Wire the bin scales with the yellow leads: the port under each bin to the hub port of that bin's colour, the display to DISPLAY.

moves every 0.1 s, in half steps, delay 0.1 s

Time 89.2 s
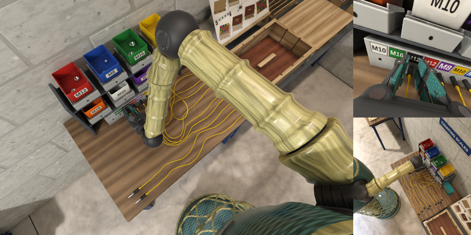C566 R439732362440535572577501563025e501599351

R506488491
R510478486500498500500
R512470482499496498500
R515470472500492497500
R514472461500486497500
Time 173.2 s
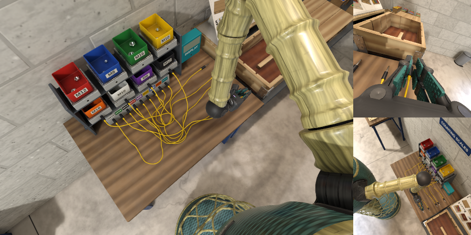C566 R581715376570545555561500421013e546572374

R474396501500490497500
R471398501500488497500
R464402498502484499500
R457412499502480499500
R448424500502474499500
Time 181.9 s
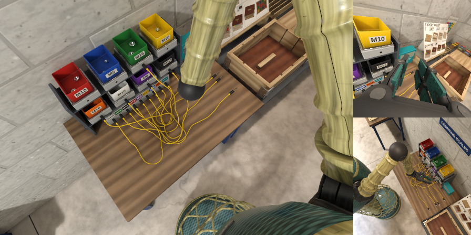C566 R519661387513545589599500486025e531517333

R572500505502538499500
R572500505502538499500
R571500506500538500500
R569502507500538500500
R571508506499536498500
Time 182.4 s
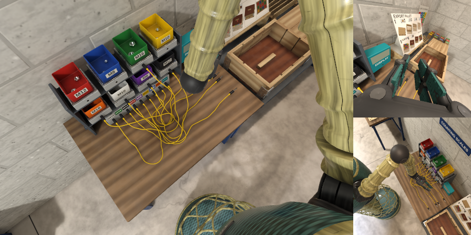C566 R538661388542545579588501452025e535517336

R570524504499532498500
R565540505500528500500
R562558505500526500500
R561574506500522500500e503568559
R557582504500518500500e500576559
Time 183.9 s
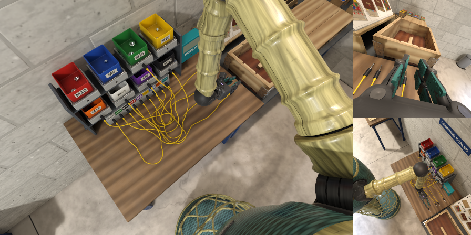C566 R569717391570544556562500422025e531570366

R499560498
R499544498
R499528498
R499512498
R500504500
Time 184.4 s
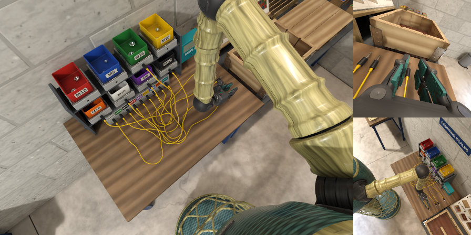C566 R569730391570544556563500422025e527584368

hold
hold
hold
R504504502
R509512506500498500500
R514522510498496501500
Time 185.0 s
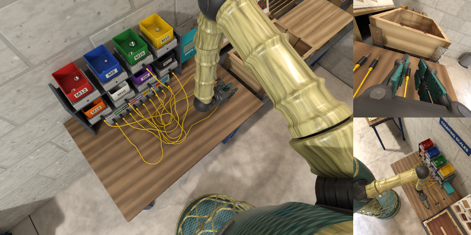C566 R569731391570544556563500422025e528585369

R516528513
R511526509501498502500
R505524504
R500516500500498500500
R499510498
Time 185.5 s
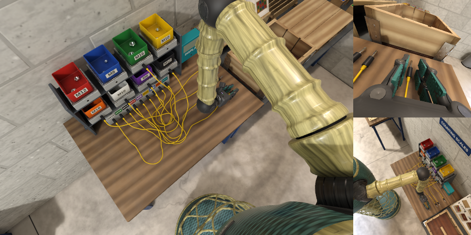C566 R572738394568545558564500423025e529592370

hold
R500502500
hold
hold
R500502500500500500490
R500502500500500500490
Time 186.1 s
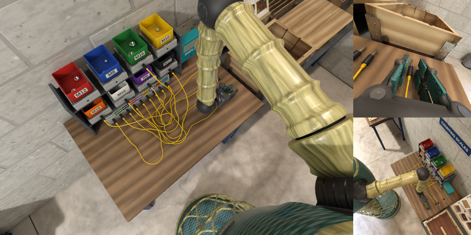C566 R572738394568545558565500424025e528593370

R500502500500500500478
hold
hold
hold
R502496499
R502488499
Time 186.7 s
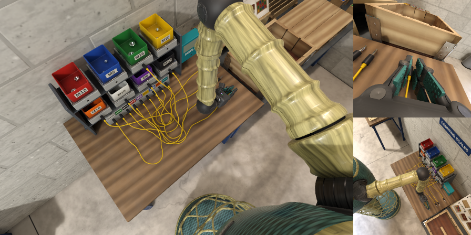C566 R572738394568544558565500424013e528593370

R500474500
R499458498
R493440497
R489424495500498500500
R483414493500496500500
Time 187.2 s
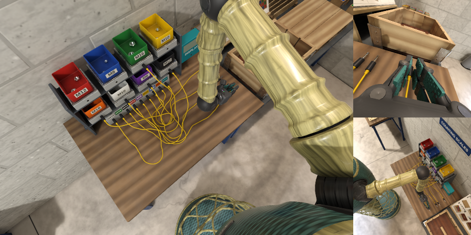C566 R572730393568545558565500424013e529584369

R477406489502494499500
R473402490502494499500
R470400489502494499500
R471398486502494499500
R468396486502492499500e514400458
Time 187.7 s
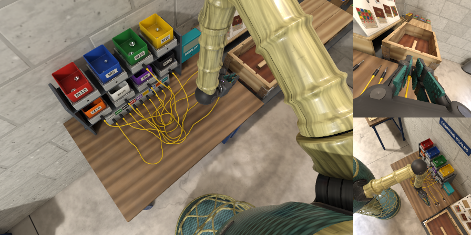C566 R565704391564545562569500428013e530558362

R464402484499490498500e514404454
R456410480499488498500e503414449
R444418476502482499500
R431426473502476499500
R424436469500472500500
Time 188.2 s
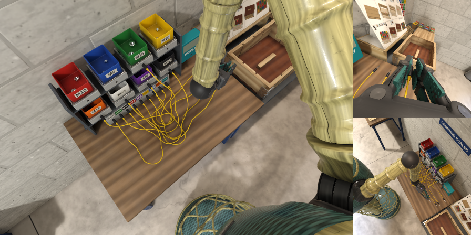C566 R554678386556545569578500437013e532533348

R420442466500470500500
R417448466500470500500
R413454464500468500500
R409464462500466500500
R405478460500466500500
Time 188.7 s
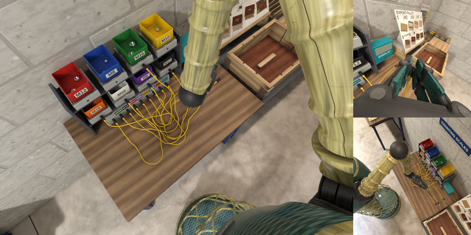C566 R531663377535545582592500461013e527518331

R402488459500466500500e471492462
R399496459500466500500e468498466
R399500459500466500500e466502466
R401502458500466500500
R400500456500464503500
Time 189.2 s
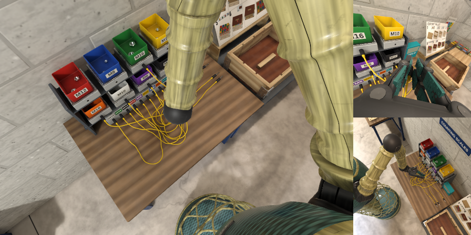C566 R504659366508545589600499492013e518515319

R400500456500466503500
R401502458500466500500
R400502456500464500500
R400500456498464501500
R397500455498466501500
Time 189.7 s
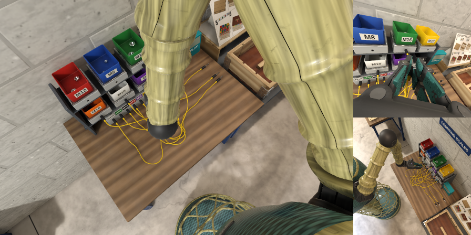C566 R477659354479544587597500524013e510516310

R401502458500466500500
R402502459500468500500e486510490
R408504460498472501500
R413506464498476501500
R417510466500480500500
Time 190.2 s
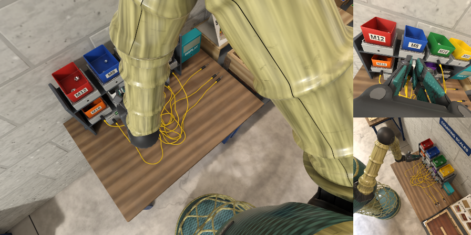C566 R450660342454545577586500551013e505518305

R421514465500484500500e474526499
R429516469498488501500e487534534
R442514477498492501500e491532536
R457512484498494501500e489524515
R469506488
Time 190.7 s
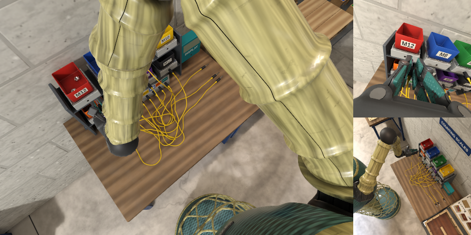C566 R429663334445545570578500562013e499524307

R480502490500496500500
hold
hold
hold
hold
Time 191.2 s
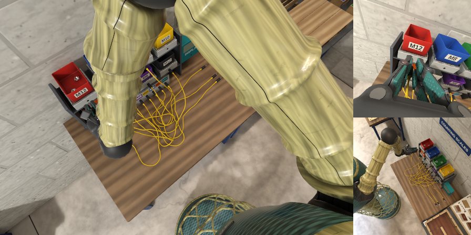C566 R425664332443545568577500564013e498526307

hold
hold
hold
hold
hold
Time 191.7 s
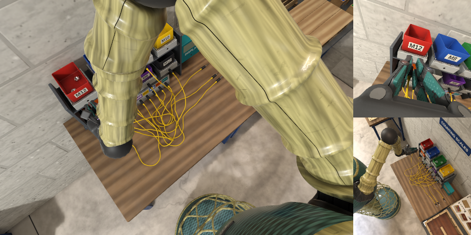C566 R425664332443545568577500564013e498526307

R497508502
R493518510
R487526516501500502500
R485532520
R486524518
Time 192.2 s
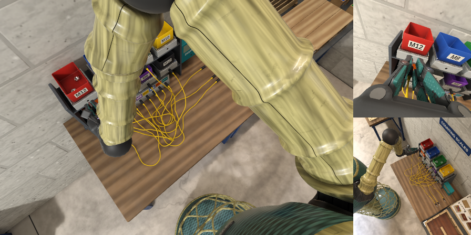C566 R423668334443545569577500564013e496530308

R486512518
R487504516
R486500518
R484500519
R481500521
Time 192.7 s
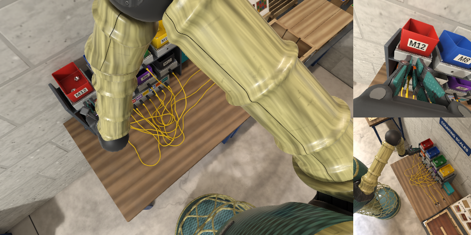C566 R419671339442544568577500564013e494534311

R479498525500502500500
R475498527
R476498529
R479500525
R484500519
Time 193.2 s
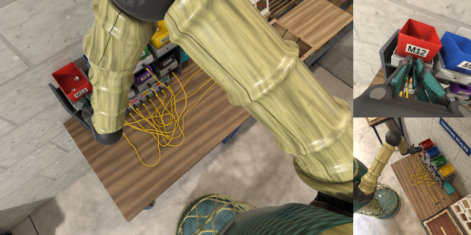C566 R415671344444547568577500564013e494535312

hold
hold
R496498508
R503498498
R505498497
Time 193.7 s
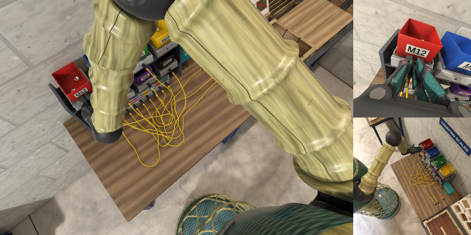C566 R415672344443547568577500564013e494535312

hold
hold
R502498499500500500500
hold
hold
hold
